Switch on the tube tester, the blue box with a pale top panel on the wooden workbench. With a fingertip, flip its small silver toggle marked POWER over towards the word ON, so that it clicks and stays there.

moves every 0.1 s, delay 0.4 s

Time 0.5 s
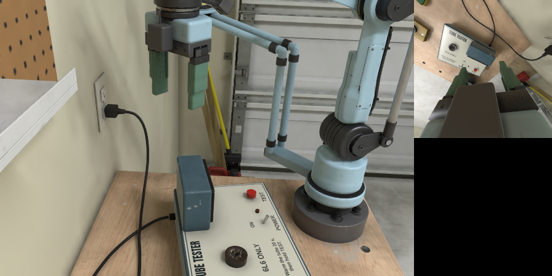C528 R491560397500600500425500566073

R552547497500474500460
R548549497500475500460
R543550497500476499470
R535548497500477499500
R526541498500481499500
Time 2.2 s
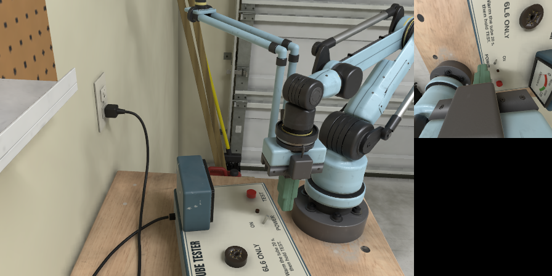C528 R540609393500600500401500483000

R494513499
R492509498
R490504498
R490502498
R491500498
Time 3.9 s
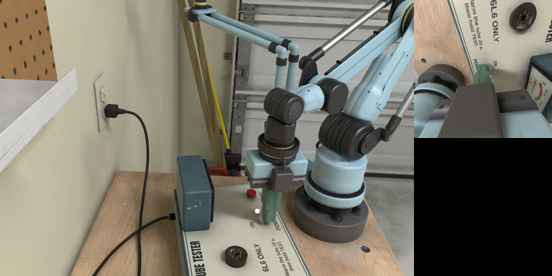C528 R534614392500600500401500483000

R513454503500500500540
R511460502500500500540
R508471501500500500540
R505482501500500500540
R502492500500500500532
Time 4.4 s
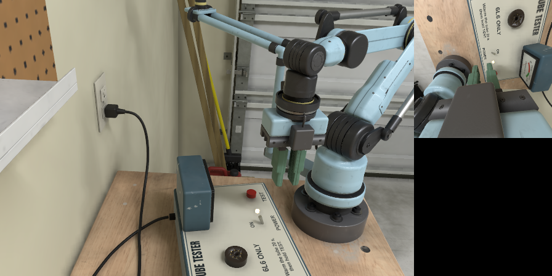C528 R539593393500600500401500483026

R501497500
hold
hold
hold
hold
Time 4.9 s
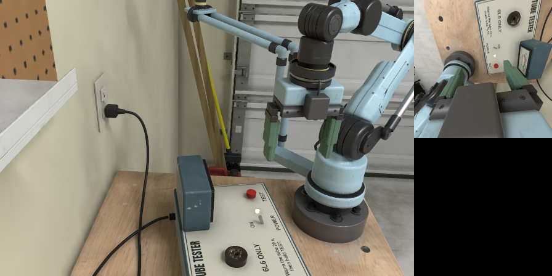C528 R542583394500600500401500483094

hold
hold
hold
hold
hold
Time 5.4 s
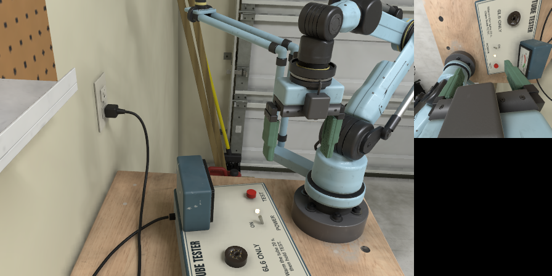C528 R542583394500600500401500483094

hold
hold
hold
hold
hold
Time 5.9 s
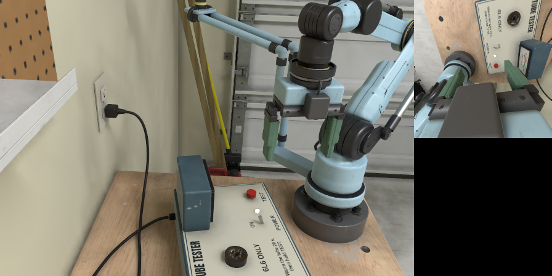C528 R542583394500600500401500483094

done
